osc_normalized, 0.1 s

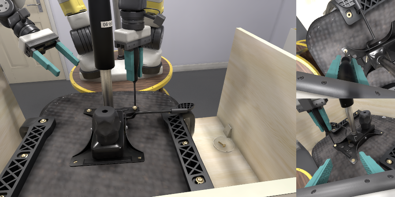R 434 -173 369, 47 68 -57, 82 -57 0, 74. L 498 46 351, 6 -4 -100, 72 -69 7, 27. Camera 1071 21 645, -82 10 -56, 13 99 -2

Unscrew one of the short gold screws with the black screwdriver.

[0.000, 0.000, 0.000, 0.000, 0.000, 0.000, -0.35, 0.000, 0.000, 0.000, 0.017, -0.013, -0.317, 1.00]
